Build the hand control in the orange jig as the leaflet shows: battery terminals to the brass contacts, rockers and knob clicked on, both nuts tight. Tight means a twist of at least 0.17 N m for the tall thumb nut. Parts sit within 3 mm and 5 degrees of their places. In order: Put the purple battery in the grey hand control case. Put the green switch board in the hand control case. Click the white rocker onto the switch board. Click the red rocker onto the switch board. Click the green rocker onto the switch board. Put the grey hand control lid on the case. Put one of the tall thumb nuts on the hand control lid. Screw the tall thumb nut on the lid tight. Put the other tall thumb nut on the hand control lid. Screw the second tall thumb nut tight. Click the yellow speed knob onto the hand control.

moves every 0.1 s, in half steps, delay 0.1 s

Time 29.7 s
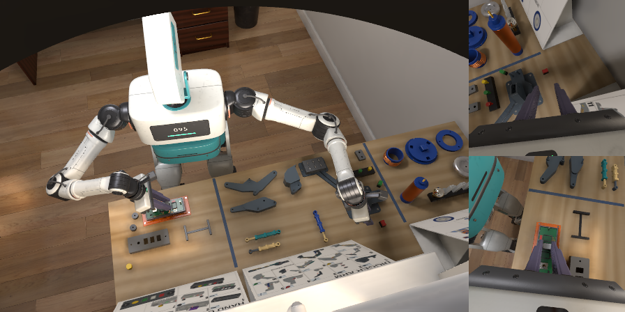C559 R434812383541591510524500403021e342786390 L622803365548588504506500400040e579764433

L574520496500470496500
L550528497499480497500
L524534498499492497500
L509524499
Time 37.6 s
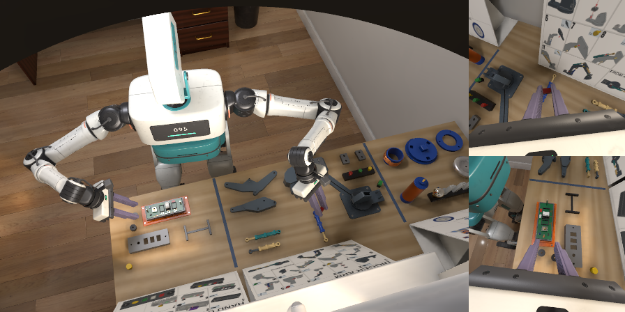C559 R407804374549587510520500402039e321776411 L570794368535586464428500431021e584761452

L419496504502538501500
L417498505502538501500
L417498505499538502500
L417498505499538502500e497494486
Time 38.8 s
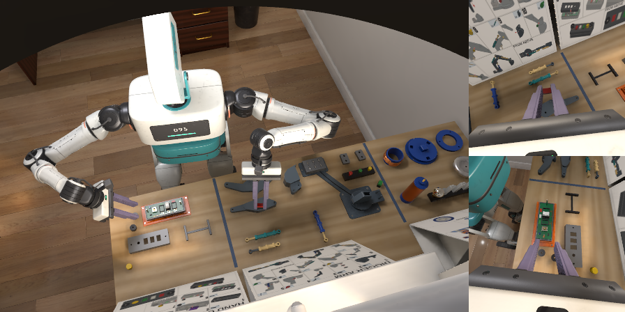C559 R407804374549587510519500402039e321776411 L515793373496586450400501509021e580764435

L417506510499536502500
L417506510500538500500
L417506510500538500500
L417506510500538500500e473504452
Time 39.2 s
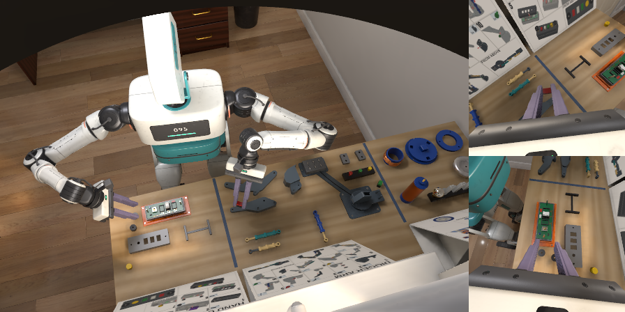C559 R407804374549587510519500402039e321776411 L497795375482587453407501536021e574766424

L417508512499538502500
L417508512499536502500
L417510512500536500500
L419510510500538500500
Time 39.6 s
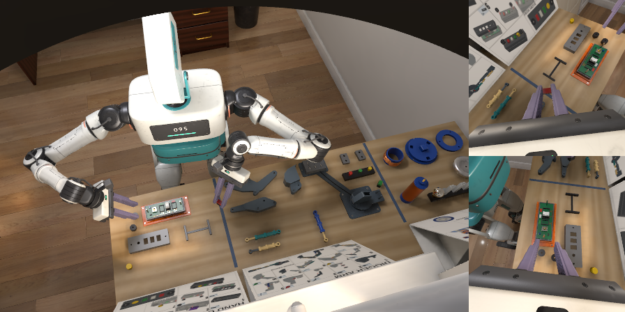C559 R407804374549587510520500402039e321776411 L479796377470587460421501561021e566768413

L419510512501538503500
L419510512501536503500
L420512513500536500500
L420512513500538500500
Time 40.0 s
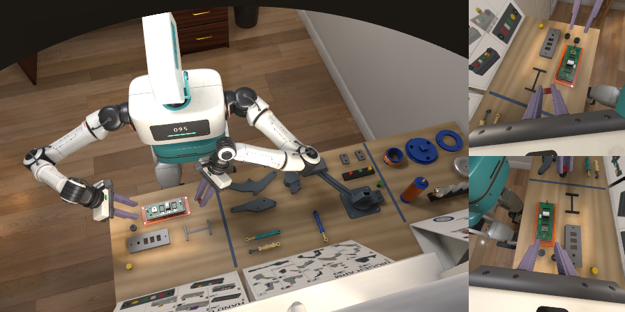C559 R407804374549587510519500402039e321776411 L461799380460587471441500581021e555771402

L420512513499538502500
L420514513499536502500
L429526512499532502500
L443538511499526502500
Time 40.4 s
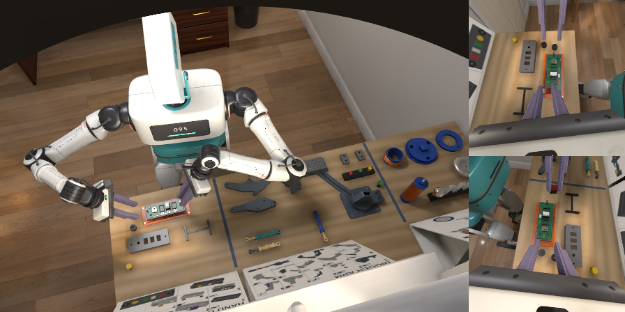C559 R407804374549587510519500402039e321776411 L443802383453587483466500594021e543774395

L467544507499516502500
L489540502
L498524499
L500510500500500500500
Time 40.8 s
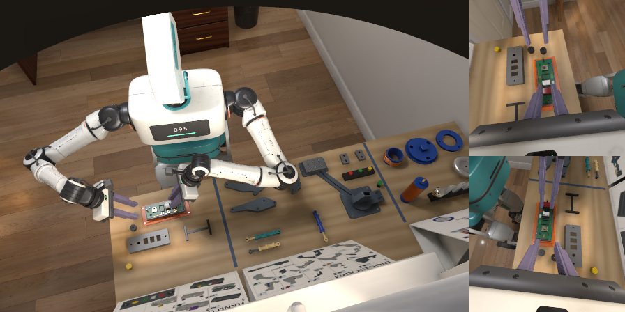C559 R407804374549587510520500402039e321776411 L437811384451586488475500597021e541779395

hold
hold
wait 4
L500502500
L498504499
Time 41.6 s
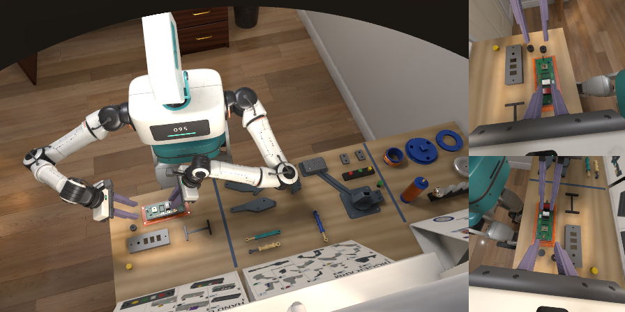C559 R407804374549587510519500402039e321776411 L437811384451586488475500597021e541779395

hold
hold
hold
L500500500498500499500
L501502503
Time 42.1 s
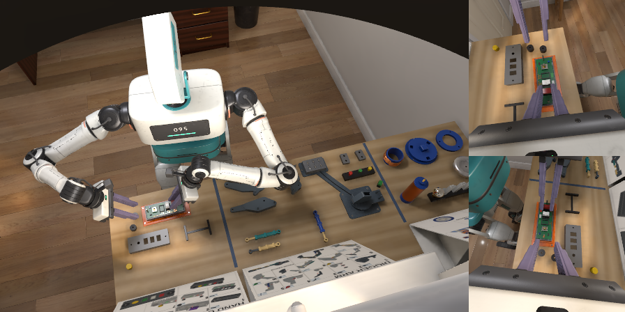C559 R407804374549587510519500402039e321776411 L437812384451586488475500597021e540779395

L501504503
L500508500
hold
L500502500501500498500
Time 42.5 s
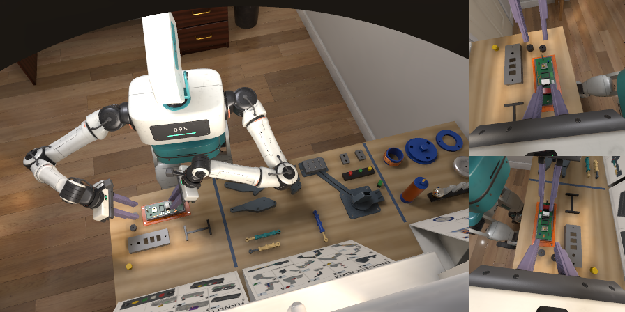C559 R407804374549587510519500402039e321776411 L437813384451586487475501597021e541780396

hold
hold
L500504500
L498508499
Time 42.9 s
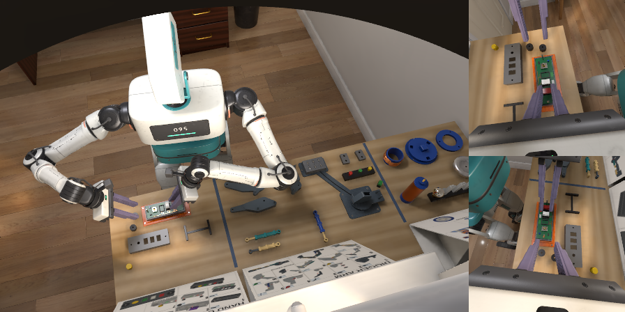C559 R407804374549587510519500402039e321776411 L437813384452587487475501597021e540780395

L498512499
L498516499
L498520499
R499502497 L498524499
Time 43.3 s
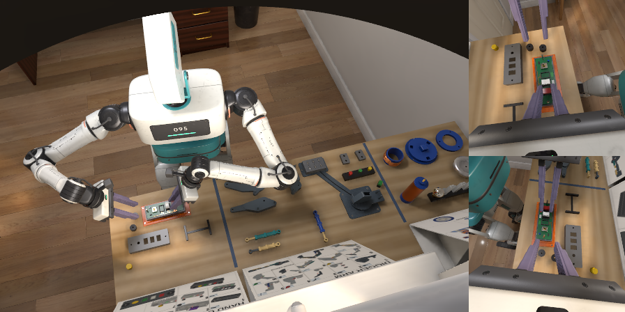C559 R407804374549587510520500402039e321776411 L437814384452586487475501597021e541780396

L498520499
L498518499
L500510500
L500504500
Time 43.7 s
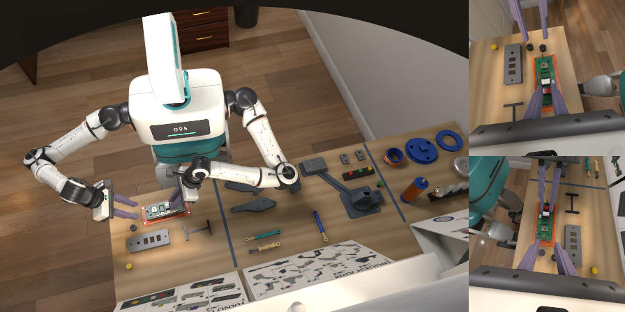C559 R407804374549587510519500402039e321776411 L437814384451586487475501597021e541780396

L500502500
hold
hold
L500502500500500500518
hold
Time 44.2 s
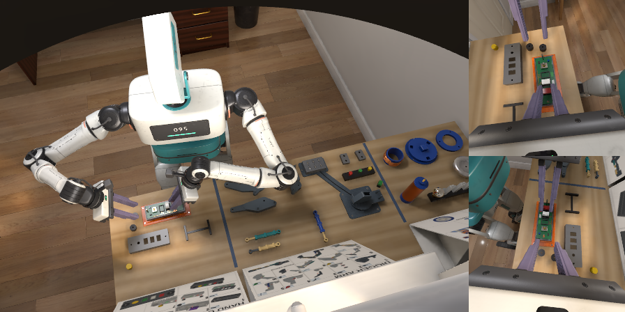C559 R406804374549587510519500402039e321776411 L437814384452587487475501597021e541780396

hold
L500502500501500498500
hold
hold
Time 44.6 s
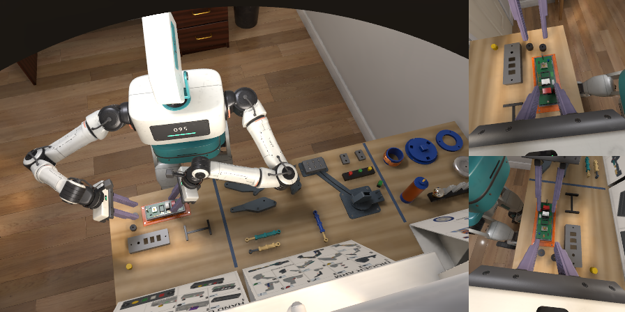C559 R406804374549587510519500402039e321776411 L437814384452587487475501597039e540780396

L500474500500500500492
L506450500500498500500
L537444503501490498500
L575454505501480496500
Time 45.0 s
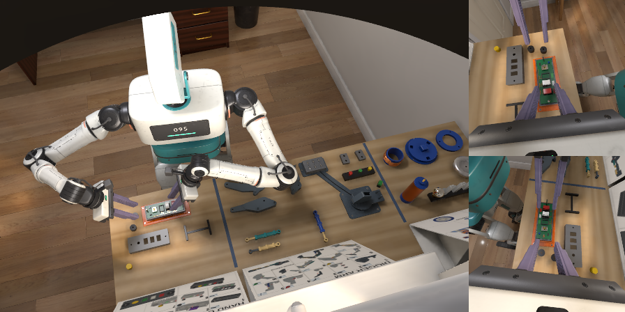C559 R406804374549587510519500402039e321776411 L438807384452587486474501597038e542775395

L596466506503472497500
L604478507503470497500
L610482507504470495500
L612484508504470495500
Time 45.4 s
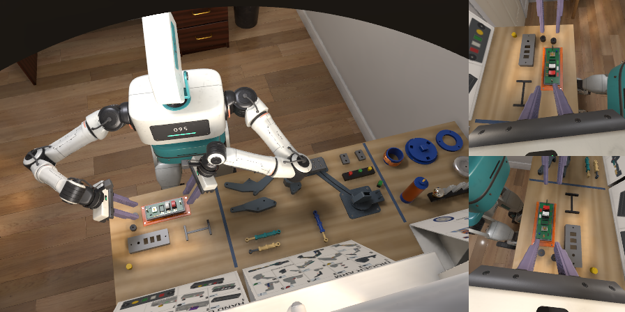C559 R406804374549587510519500402039e321776411 L459800385458588478455500589031e559771406

L610484507502468494500
L610484507504468495500
L612486508504468495500
L612488510503468497500
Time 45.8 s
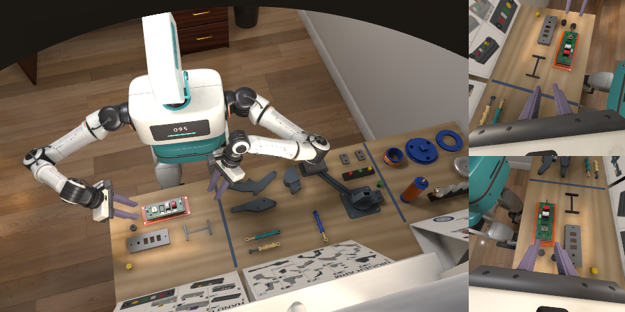C559 R406804374549587510519500402039e321776411 L484796387466590471435500576031e575767425

L612488510503466497500
L612488510503466497500
L612490510503466497500
L612492510503466497500
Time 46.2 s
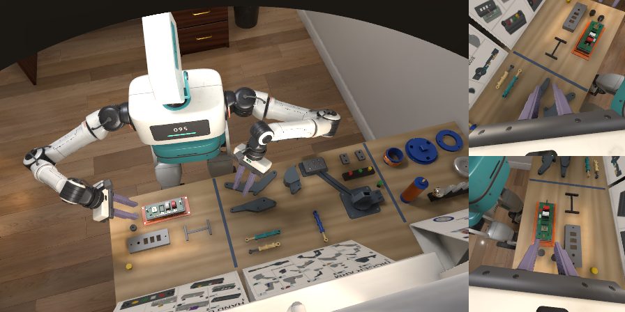C559 R406804374549587510519500402039e321776411 L508793389476591465418500557031e584761452

L612494510503466497500
L614494510503464497500e494462613
L613496512503464499500e486468601
L613498512503464499500
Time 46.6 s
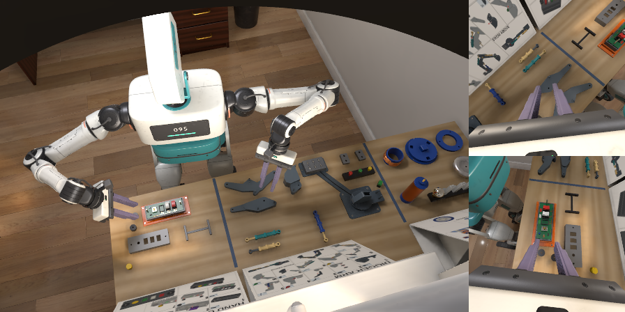C559 R406804374549587510520500402039e321776411 L533792391487592463406500534031e583752477

L610498513501464498500
L610502515501462498500
L608502513501462498500
L608504513501462498500
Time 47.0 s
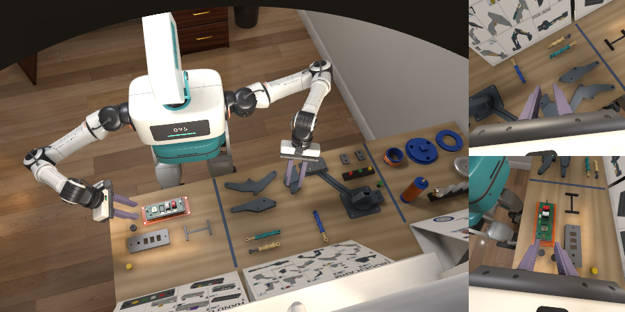C559 R406804374549587510520500402039e321776411 L557792394497592461400500506031e578747492

L606506514501462498500
L603508515501462498500e489494524
L603508515499462497500e491498518
L601510514499462497500
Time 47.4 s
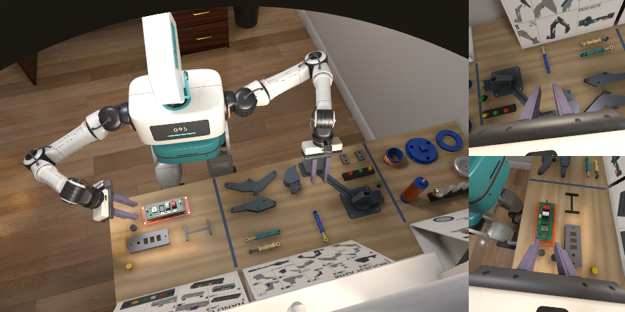C559 R406804374549587510519500402039e321776411 L580793397508592462402500478031e575745497

L601512516499462497500
L599512516499464497500
L596512517499464497500
L594514516499462497500
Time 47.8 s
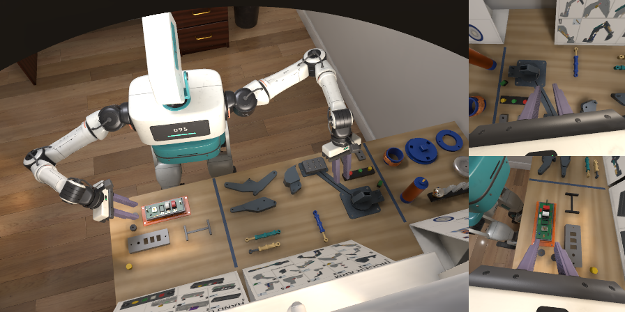C559 R406804374549587510519500402039e321776411 L602796401519592465412500452031e575743497

L594518516499462497500
L594520516499462497500e511510481
L594518516497462497500
L592518517497464497500
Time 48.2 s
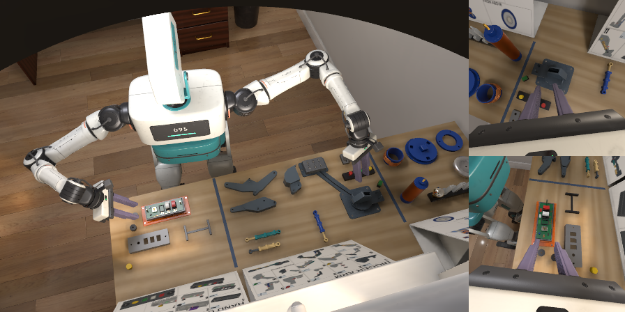C559 R406804374549587510519500402039e321776411 L623800404529591471430500429031e577745493

L586522515499466497500
L577528512499468497500
L551532506499480497500
L525534503499492497500
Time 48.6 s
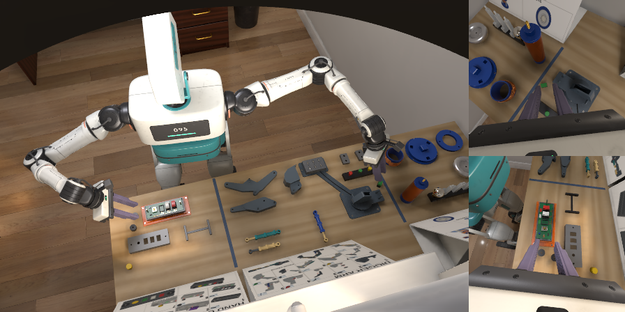C559 R407804374549587510519500402039e321776411 L641805408536591478449500414031e580746487

L509524499
L501510498
L499502497500500500500
L500500500
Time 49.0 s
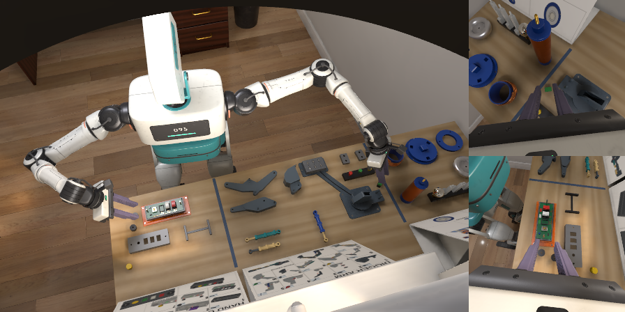C559 R406804374549587510519500402039e321776411 L642810407537590479450500413031e580747487

hold
hold
L501516498
L501532496
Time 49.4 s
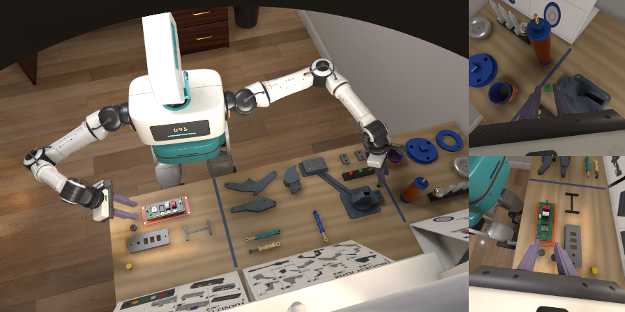C559 R406804374549587510519500402039e321776411 L643811407537590479451500413031e580747487

L503540497
L503540497
L503534497
L503526497
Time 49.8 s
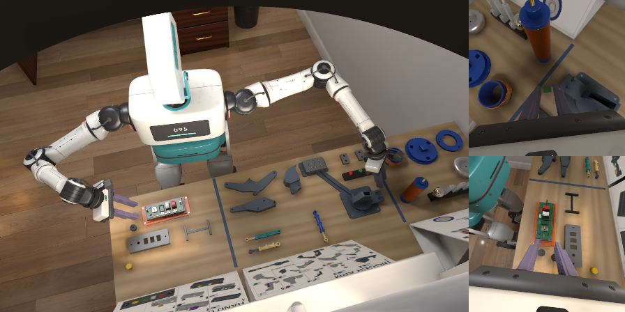C559 R407804374549587510520500402039e321776411 L643819407537590479450500413031e581747485

L503514499
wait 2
L500498500500500500469
hold
L500500500
hold
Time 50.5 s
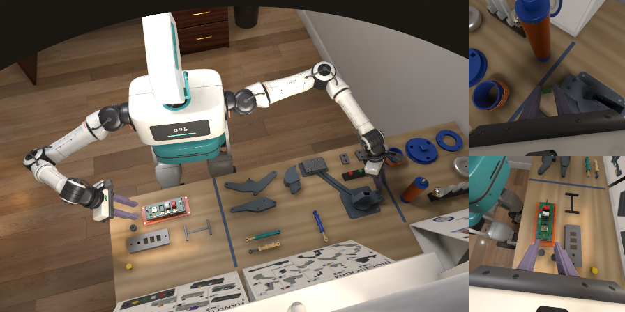C559 R406804374549587510519500402039e321776411 L644821406537590479450500413030e581748485

hold
hold
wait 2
L497474503
L490446503
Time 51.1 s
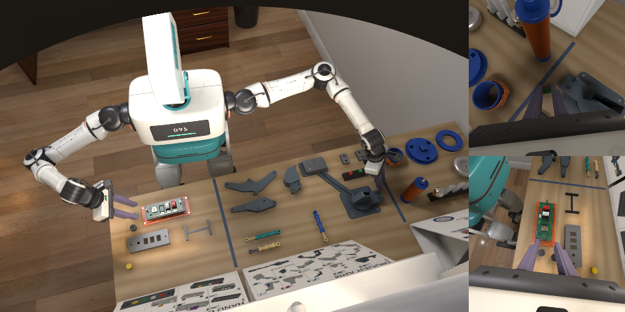C559 R407804374549587510519500402039e321776411 L643821407537590479450500413021e580747485

L473424503501506503500e493496519
L455420500501512503500
L432432494500520500500
L409452487502526501500
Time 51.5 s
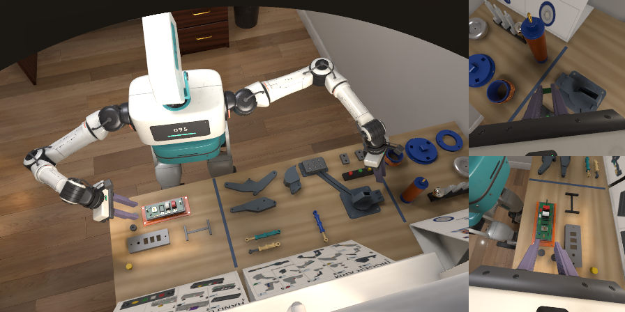C559 R407804374549587510520500402039e321776411 L636804407536590477445500416021e578745491

L396470482501532503500
L392480481501534503500e488498526
L389484482501534503500
L389486482501534503500
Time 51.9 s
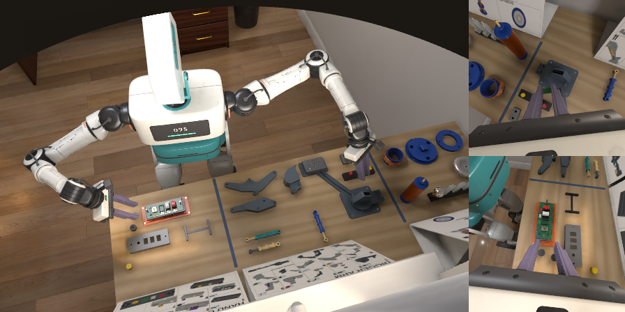C559 R407804374549587510520500402039e321776411 L614798403529591470427501431021e575743497

L389486482501536503500
L389488482501536503500
L389488482501536503500e503510497
L387490481501534503500e509514488
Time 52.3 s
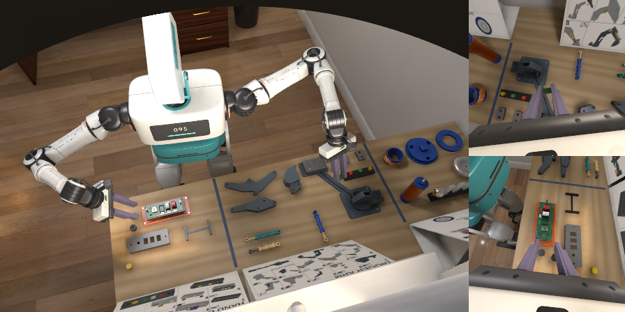C559 R406804374549587510520500402039e321776411 L590795400520591464412501453021e574744498

L387490481501534503500e511510481
L387492481501536503500e516514474
L387494483501536503500
L387494483501536503500
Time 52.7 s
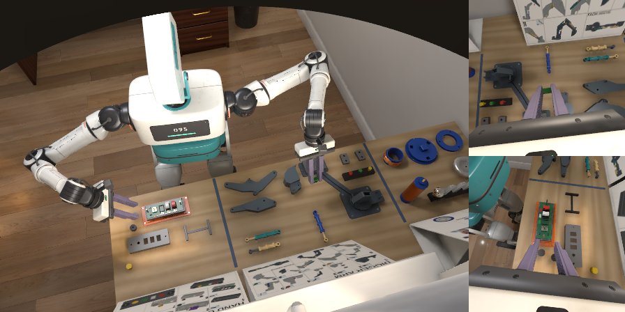C559 R406804374549587510519500402039e321777411 L565792396510592461403501477021e578746492

L389496484501536503500
L389498484499536502500
L389498484499536502500
L389500484501536503500
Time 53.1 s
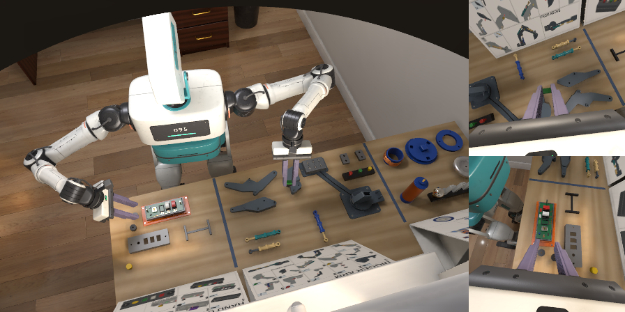C559 R406804374549587510519500402039e321777411 L541791393499592460400501504021e583752476

L388502486501534503500
L388502486500534500500e499544359
L388502486500536500500
L388504486499536502500
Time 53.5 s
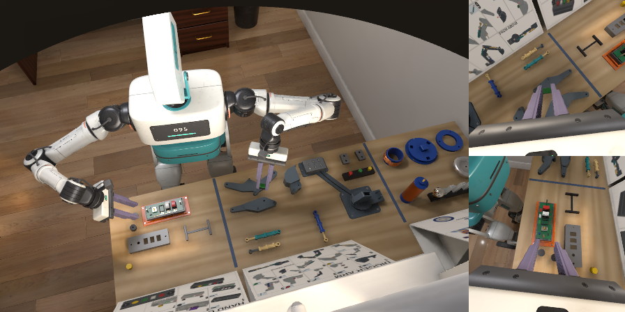C559 R407804374549587510519500402039e321776411 L516792390489592462405501530021e583762445

L390506487499536502500
L389508488499536502500
L387508488499534502500
L389510488499536502500
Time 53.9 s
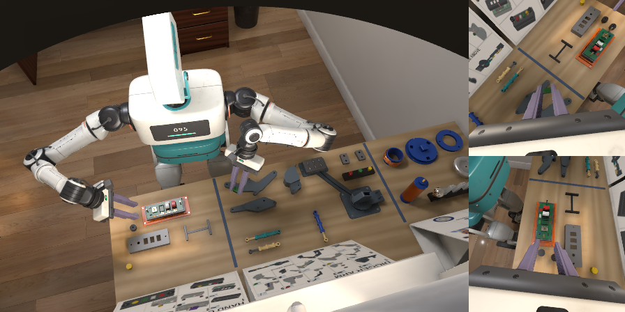C559 R406804374549587510519500402039e321776411 L492793387479592466416500554021e570766418

L389510488499536502500
L389512488499536504500
L391514489497536503500
L391514489497536503500
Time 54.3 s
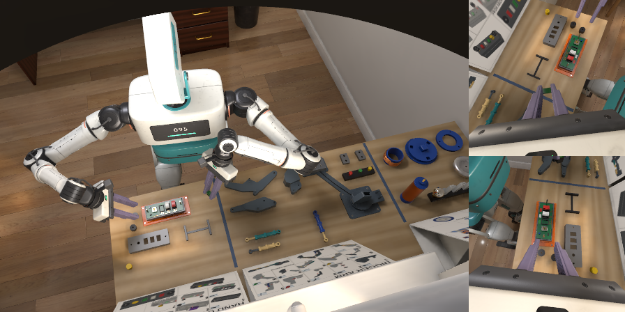C559 R406804374549587510519500402039e321776411 L468796385470592473434500575021e553769400

L391516489499536504500
L391516489499534504500
L393518490499534504500
L395520489499534504500
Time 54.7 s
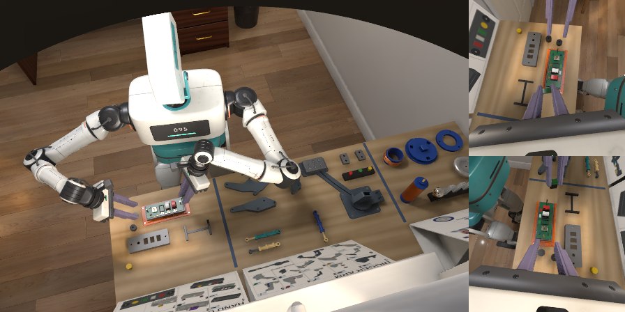C559 R406804374549587510519500402039e321776411 L444799383463591482456500590021e534771391

L410530490499530504500
L433542492499522504500
L461544496499512502500
L486540497499506502500
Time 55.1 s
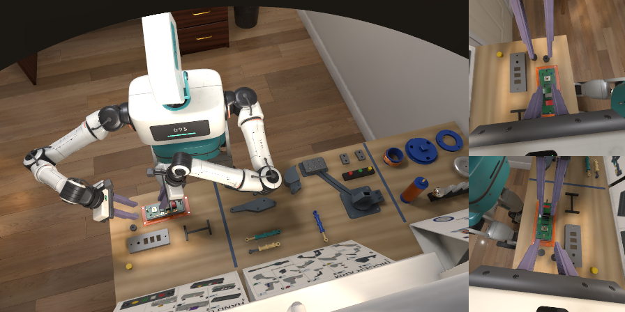C559 R406804374549587510520500402039e321776411 L426807381459591489474500597021e523774388

L499524497
L501512498
hold
hold
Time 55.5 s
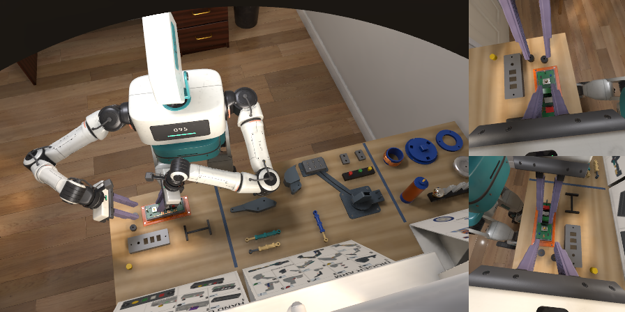C559 R407804374549587510520500402039e321776411 L425812381458590490476500597021e524777389

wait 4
L502502501
L501504503500498500500
hold
hold
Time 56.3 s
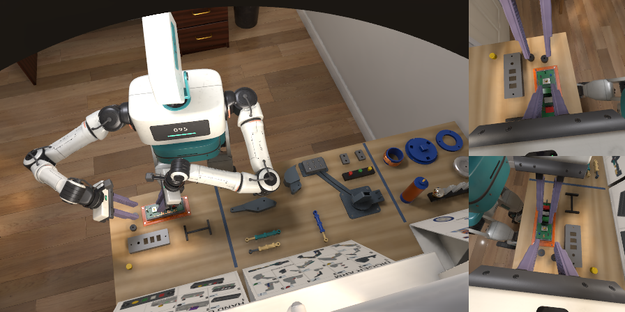C559 R406804374549587510519500402039e321776411 L426812381459590489475500597021e524777389

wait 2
L498502499499502502500
L498504499
L500508500
hold
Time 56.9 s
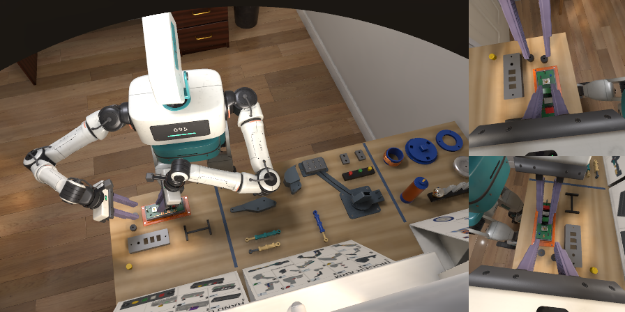C559 R406804374549587510519500402039e321776411 L425813381458590489476500597021e525778389

hold
hold
hold
L500504500
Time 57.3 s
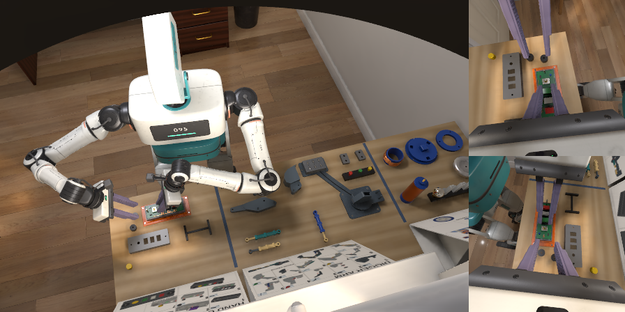C559 R406804374549587510519500402039e321776411 L425813381458590489476500597021e525778389

L500508500
L500512500
L498518499
L498522499
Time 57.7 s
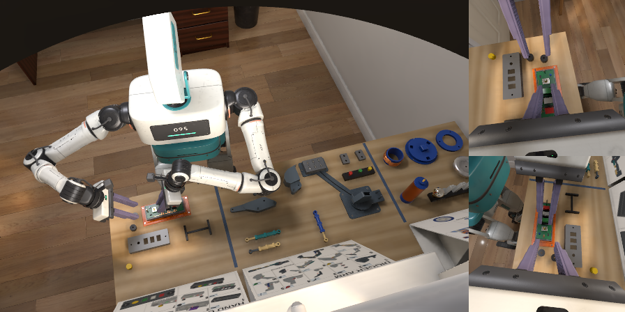C559 R407804374549587510520500402039e321776411 L425814381457590489476501597021e525778389

L498524499
hold
L498518499
L498512499
L500504500
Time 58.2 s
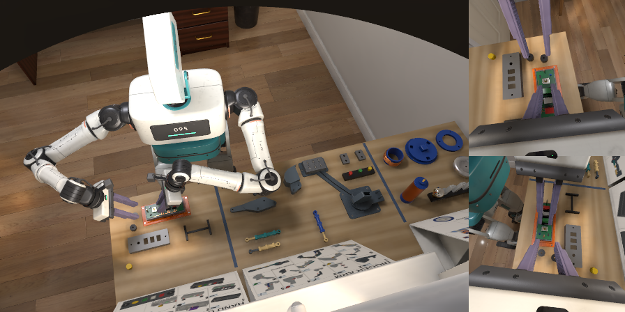C559 R407804374549587510519500402039e321776411 L425814381457590489476501597021e525778389

hold
hold
L500500500500500500500
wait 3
L500500500500500500518
hold
hold
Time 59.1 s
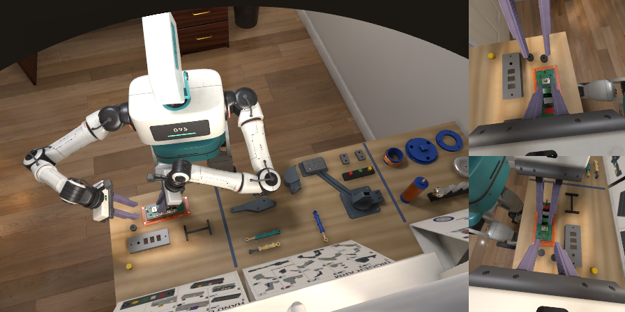C559 R406804374549587510519500402039e321776411 L425814381457590489476500597021e525778389

hold
hold
hold
L500478500501500498537
L498456493
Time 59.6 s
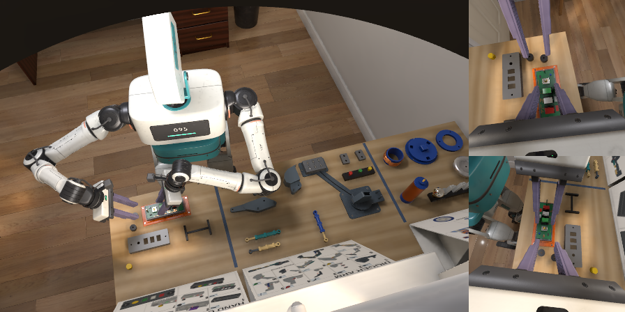C559 R407804374549587510520500402039e321776411 L426813381457590489476500597049e525777389

L492454465501500503500
L485466432500500504500
L478482411498500506500
L474496403497500507500
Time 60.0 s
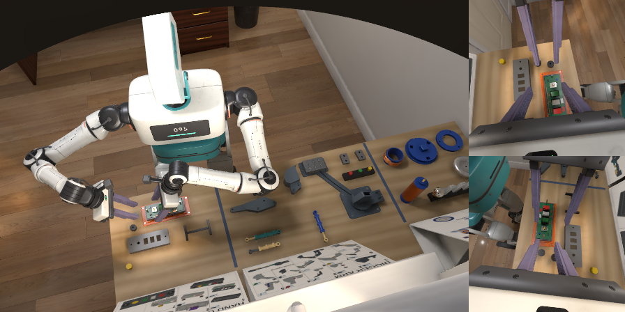C559 R407804374549587510519500402039e321776411 L423804371456589490476499597076e521772387

L475510407497500507500
L479520420497500507500
L485530449
L491534479
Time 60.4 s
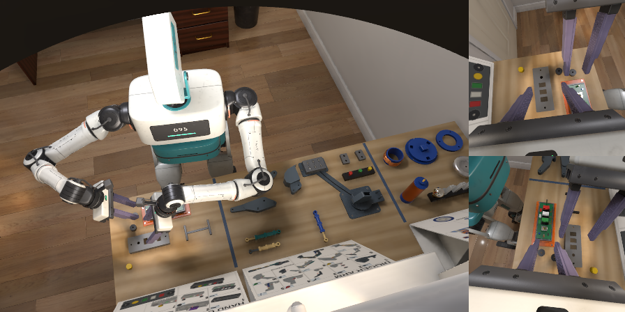C559 R406804374549587510519500402039e321776411 L418807352452587489476499597076e516774387

L495524496
L498512499
hold
hold
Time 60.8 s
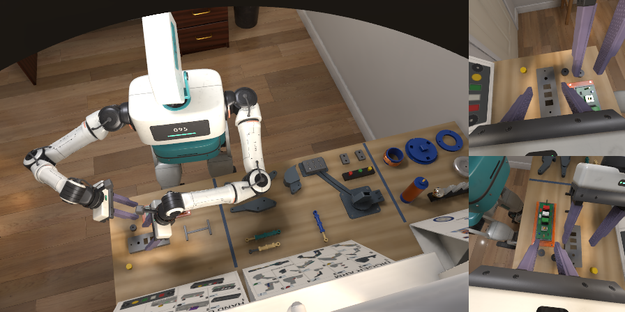C559 R407804374549587510520500402039e321776411 L417811351451587488476500597076e516775387

hold
L496514499
L494530498
L494538498
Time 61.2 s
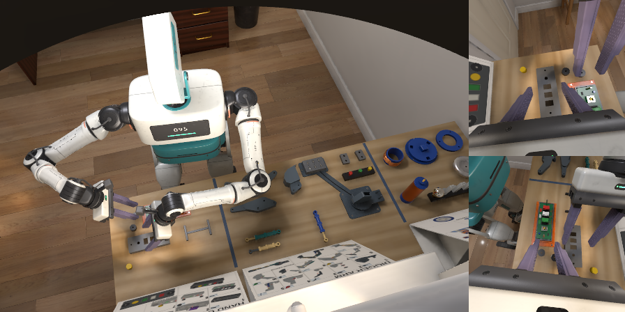C559 R406804374549587510519500402039e321776411 L416814351451587488476500597076e516777387

L494538498498500499500
L494532498
L496524499
L498514499
